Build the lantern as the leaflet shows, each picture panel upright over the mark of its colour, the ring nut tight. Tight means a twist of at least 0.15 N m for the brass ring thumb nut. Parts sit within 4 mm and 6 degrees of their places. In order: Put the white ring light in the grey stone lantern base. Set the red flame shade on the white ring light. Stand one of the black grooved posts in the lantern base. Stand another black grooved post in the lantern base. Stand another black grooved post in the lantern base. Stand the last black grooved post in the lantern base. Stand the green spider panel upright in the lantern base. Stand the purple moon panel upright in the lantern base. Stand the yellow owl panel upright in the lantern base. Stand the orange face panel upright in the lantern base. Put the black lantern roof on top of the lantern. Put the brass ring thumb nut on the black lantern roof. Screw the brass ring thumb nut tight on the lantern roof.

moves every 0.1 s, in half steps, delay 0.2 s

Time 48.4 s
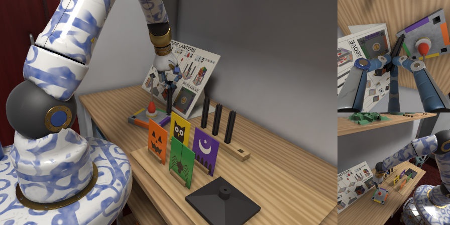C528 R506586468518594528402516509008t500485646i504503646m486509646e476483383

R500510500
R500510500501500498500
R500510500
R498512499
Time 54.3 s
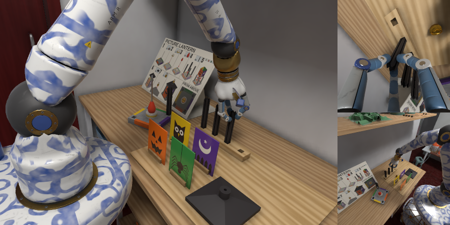C528 R559590418529594519412519543016t500484648i513507648m484509647e491482364

Rt500511495i489494493m514492493
R500496500t500507497i492496496m510494496
R500480500i494496496m508494496
R502462501i494497497m507494497
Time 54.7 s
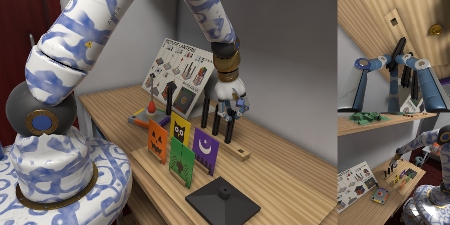C528 R559590418529594519411519543013t500486646i511506646m486509646e491482364

R501450506t500506497i495497497m507494496
R501448516
R503452546500498500500t500505498
R499460575500496500500
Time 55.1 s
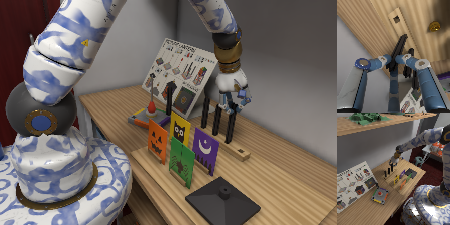C528 R559579421529594519412519543013t500486646i511506646m485509646e488480362

R491470594500492500500
R478476599500490500500
R462480598500488500500
R448486593500488500500
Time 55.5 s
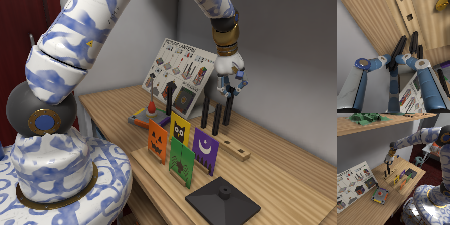C528 R557574437528594520410518538013t500485647i511506646m486509646e489483369

R436490585500488500500
R428492579500488500500
R421494572501486498500t500507497i494498497m507493496
R416496568501486498500
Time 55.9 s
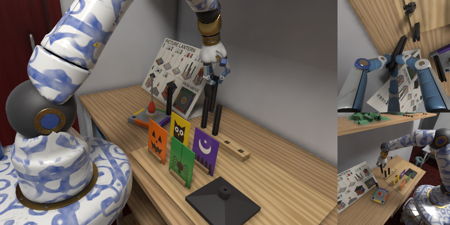C528 R544572456526594522406518530013t500485647i511506646m486509646e487485377

R412498561502488501500
R409500558502488501500e466498528
R406502552500488500500
R404502548500486500500
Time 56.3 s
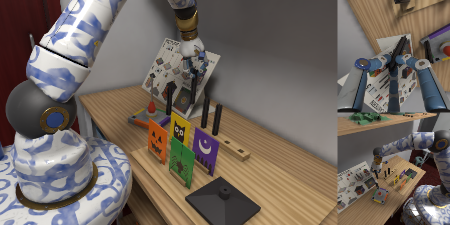C528 R526571469524594525404519522013t500486647i511507646m485509646e481485383

R402504544500486500500
R402508539502488501500
R399514537502488501500
R401518534500488500500i495497498
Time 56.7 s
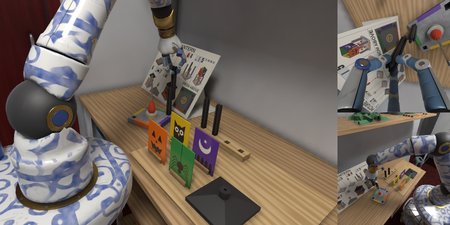C528 R506572479522594527403519513013t500486647i511507646m485509646e474485388

R412526529500490500500
R429534522500494500500
R458540512500496500500
R479538505
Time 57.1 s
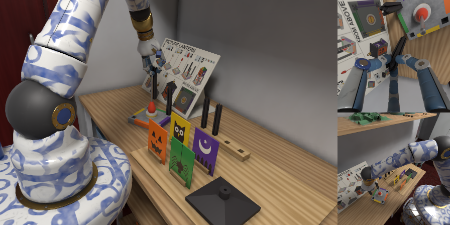C528 R487578485520594528402519506013t500485647i511506646m485509646e468486393

R493524500
R498508499
hold
hold
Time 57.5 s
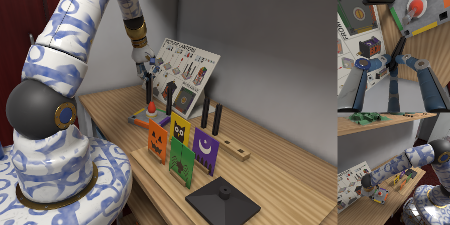C528 R484583486520594529402519505013t500485647i511506646m485509646e467488395

Rt499507497i496497498
hold
R501500498
R502504494
R501506491
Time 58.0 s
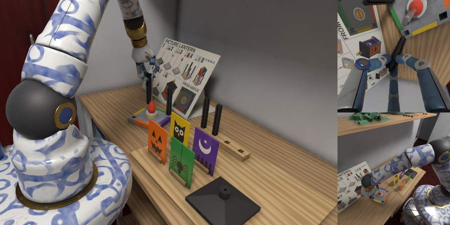C528 R484583486520594529402519505013t500485647i511506646m485509646e467488395

R502504489499502502500
R501504491
R501504491
R501506491
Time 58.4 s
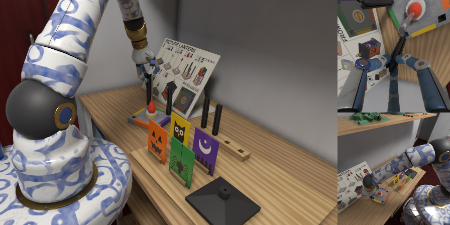C528 R485584484519594528402518506013t500485647i511506646m485509646e467487394

R501506491
R501506491499502502500
R501508496
R500510500500500500500
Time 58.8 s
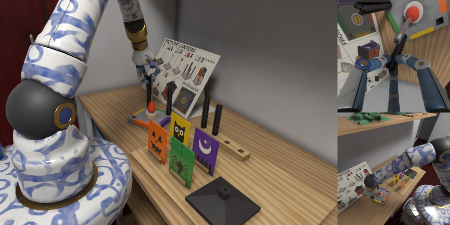C528 R485586482519594528402518506013t500485647i511506646m485509646e468487394

R500512500
R498510499
R498510499
R500512500
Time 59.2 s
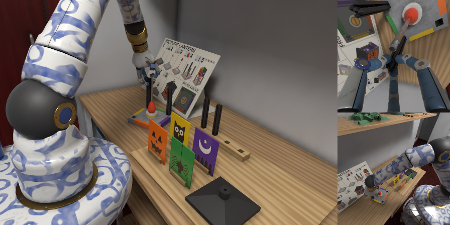C528 R485588482519594528402518506013t500485647i511506646m485509646e468488394

R501512498
R501512498
R500510500
R500508500
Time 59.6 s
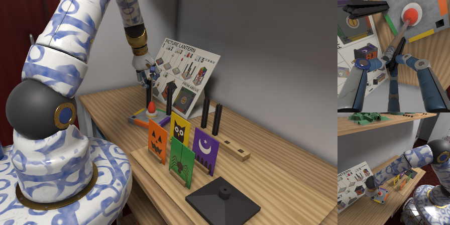C528 R485590482519594528402518506013t500485647i511506646m485509646e468488395

Rt499507497i497498498m507492496
hold
hold
R500500500t499505498i498499499m506495497
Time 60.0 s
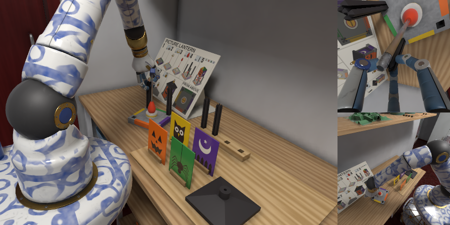C528 R485591482519594528402518506013t500485647i511506646m485508646e468489396

Rt500502499i499500500m502498499
Rt500499500i501500500m499500500
R500500500t500499500i501501500m499500500
Rt500498500i502501500m498501500
Rt500498500i503501500m498501500
Rt500494500i506504500m495503500
Rt500495500i506503500m496502500
Rm499501500
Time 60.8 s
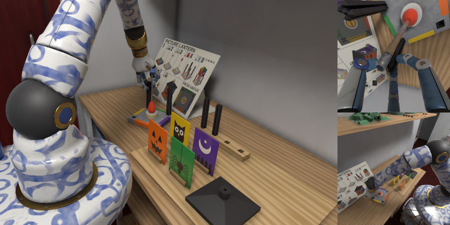C528 R485591482519594528402518506021t500481647i514508646m482510647e468489396

R500494500
R500478500
R503458499i501501500
R511442502
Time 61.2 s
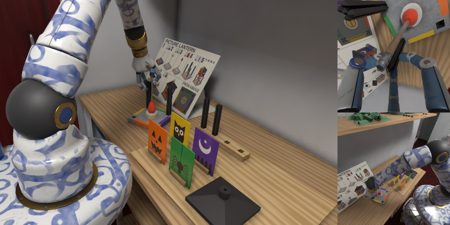C528 R485591482519594528402518506028t500478647i518510646m480511647e468488395

R526434501
R551430494
R574438478
R588456461
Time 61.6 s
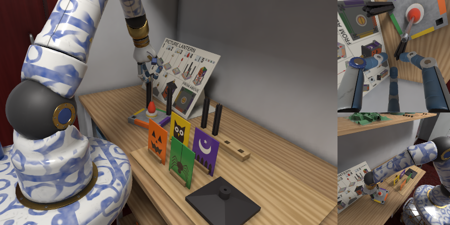C528 R489578482519594528402518506029t500478647i519511646m480511647e469485390

R590476448499502502500
R586492438501510503500
R585504433501516503500
R584512427499520502500
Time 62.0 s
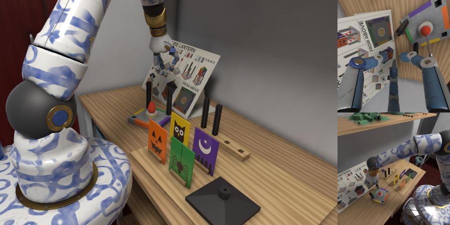C528 R509571471519594527402517509029t500478647i519511646m480511647e475482382

R580516426499520502500
R577520424499520502500
R575520423499520502500
R576522421499520502500
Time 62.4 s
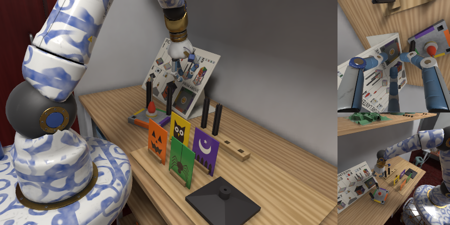C528 R524573458521595525403516521029t500478647i519511646m480511647e479480375

R573520422501520503500
R573518422501520503500
R568516426499518502500
R555514441499512502500
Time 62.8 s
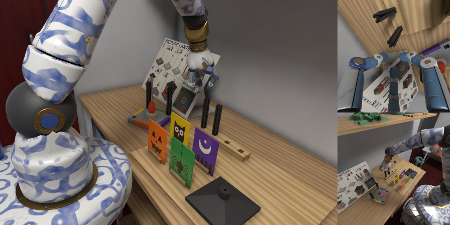C528 R540578442522595522407514535029t500478647i519511646m480511647e484480369

R537510460500506500500
R521504480
R506500495
hold
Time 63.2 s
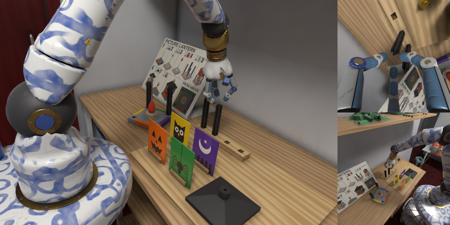C528 R550580430523595520410513542029t500478647i519511646m480511647e487481366

hold
R497514501
R497530501498500499500
R497540501
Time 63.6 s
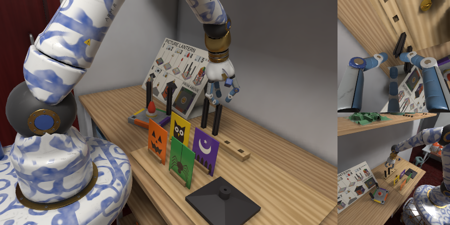C528 R550580430523595520410513542029t500478647i519511646m480511647e487481366

R500540500t500504500i498499500m502499500
R500530500t500506500i496498500m504498500
R500520500t500506500m504498500
R498510499t500506500i496498500m504498500
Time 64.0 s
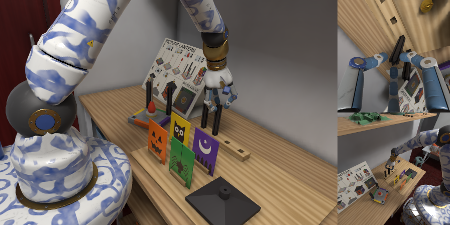C528 R550588430524595520410514541026t500480647i518511646m481511647e490483368

Rt500506500i496498500m504497500
Rt500501499i496498500m500499500
Ri496497500m500500499
Rt500505498i497498499m505497498
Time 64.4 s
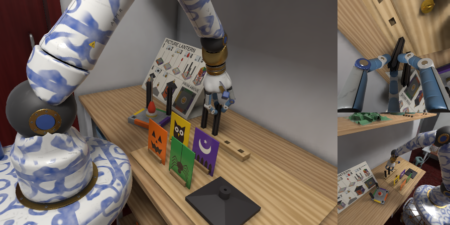C528 R550590430524595520410514542017t500486648i514509647m484510647e490483369

Rt500510496i494496496m511494495
R500496500t500511496i493496495m512493494
R500480500t500508497m510493495
R499462502t500507497i494497497m508493496
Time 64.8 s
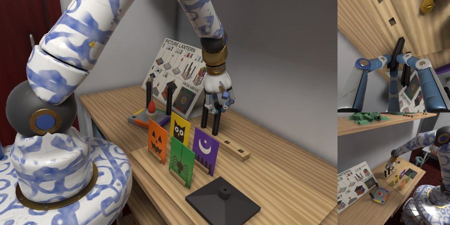C528 R550590430524595520410514542015t500487647i513507646m485510647e490483369

R491456503i495497497m507493496
R474462509500496500500t500506498i495498498
R444478517500490500500
R417490528500484500500i496498498e456480504
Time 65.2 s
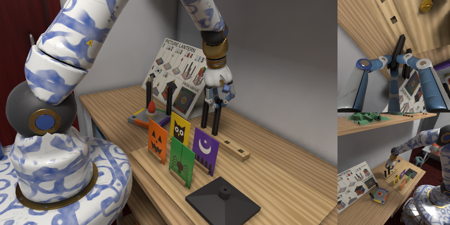C528 R547582431524595520410514541014t500487647i512507646m485510647e486480367

R400496535500478500500m506493496
R393498535499476502500
R393500535499476502500t500507497i495497497m507492496
R392498537501476503500t500506497
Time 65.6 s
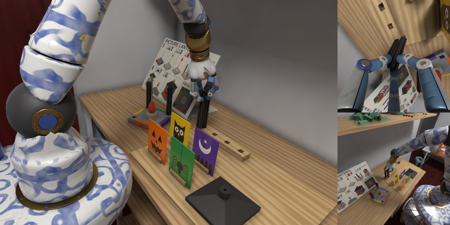C528 R531581437522595523406515530015t500487647i512508646m485510647e477476367

R392498537502476501500i496498498m507493497
R394496534502476501500
R405498532500480500500
R420502527500486500500
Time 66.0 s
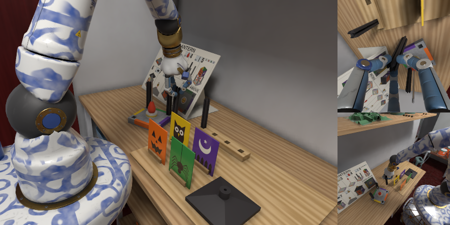C528 R508581445517595527402514513015t500487647i512508646m484509647e470474367

R449512518i497498499
R473518508m508493496
R492514502
R497506501502498501500
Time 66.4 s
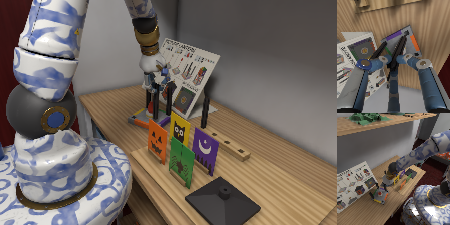C528 R494582450515595528401515505015t500487647i512508646m484509647e467474370

hold
hold
hold
R502500497
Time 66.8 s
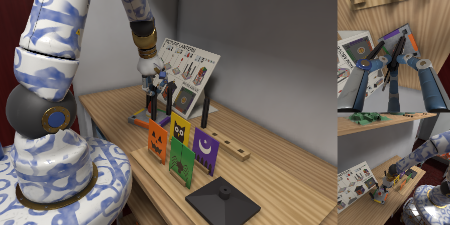C528 R493583450515595529401514504015t500487647i512508646m484509647e467474370

R505502493498500499500
R503504492
R503506492
R504504491
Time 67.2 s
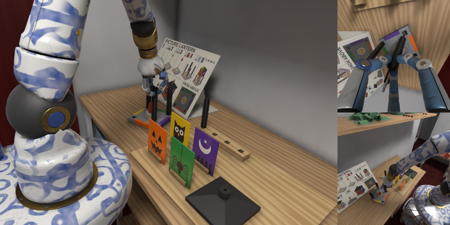C528 R493584449515595528401514504015t500487647i512508646m484509647e467474370

R504504491
R503504492498498499500
R503504492i498497499
R503508495
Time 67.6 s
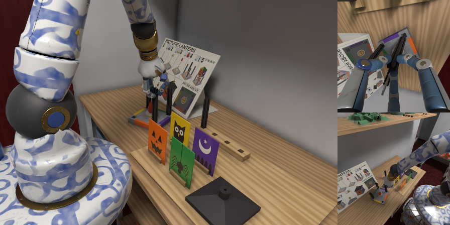C528 R494585447515595528401515504015t500487647i512508646m484509647e467474369

R501510498
R500512500
R500500500t499506497i496498497m508493495
Rt499507497i496498498
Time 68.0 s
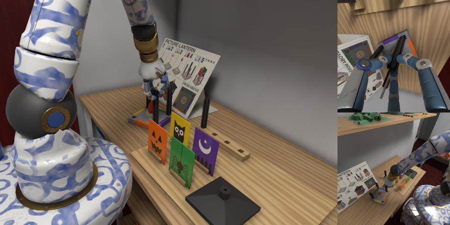C528 R494586447515595528401515503014t500487647i512507646m485509647e468474370

Rt499507497
Rt499507497
Rt499507497
hold
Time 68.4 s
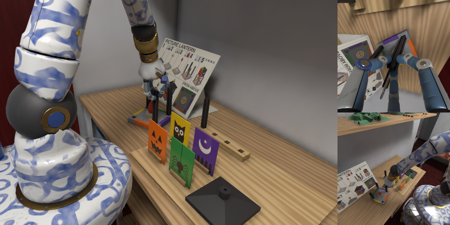C528 R494586447515595527401515503015t500486647i512508646m485509647e468474370

Rt499506498i498498499m507494497
R500492500
R498486503m507493496
R495484511t499506497m508493496
R494486520
R495490518
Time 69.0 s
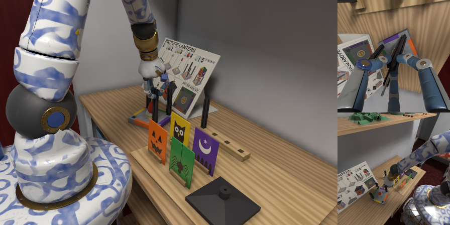C528 R494584448515595527401515503015t500486647i513508646m485509647e467474369

hold
hold
hold
R501500498
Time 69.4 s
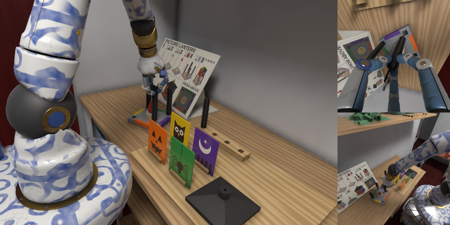C528 R493583450515595527401515503015t500486647i513508646m485509647e467474370

R501502496501502503500
R500504493
R501506491500502500500
R503506492498502499500
R503506492
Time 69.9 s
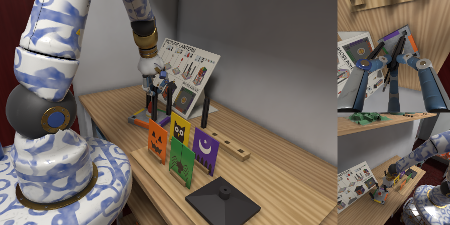C528 R493584449514595527401514504015t500486647i513508646m485509647e467474370

R503506492499502502500
R501506491500502500500
R500506493500502500500
R501506496
